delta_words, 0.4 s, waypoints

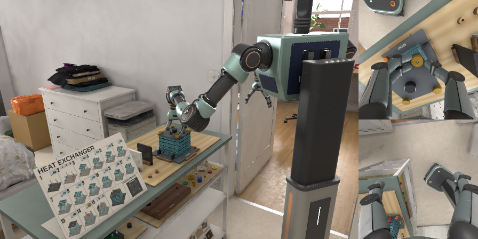R 491 533 1763, 1 100 -1, 79 -1 -61, 126, tips 0 -80 143, 12 78 144, -12 79 144. L -34 596 1440, 0 100 0, -94 0 -35, 26, tips 0 22 145, 12 -21 145, -12 -21 146. Base. Camera 759, -1 33 94, 100 3 0

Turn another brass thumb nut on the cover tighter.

R right 0t500501500i500500500m500500500 L left 5 up 34 away 36 ccw 32 open 5t500503501i500497501m500498500 B500500500
